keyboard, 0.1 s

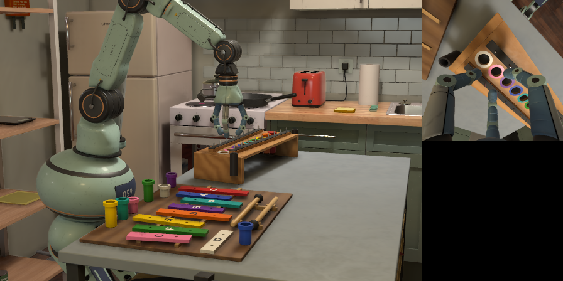R 54 336 1931, 1 100 1, 21 -1 98, 46, tips 0 -31 146, 27 16 147, -26 15 147. Base. Camera 483, 0 19 98, 100 1 0

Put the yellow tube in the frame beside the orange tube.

> a12 f1 s21 e1 x1
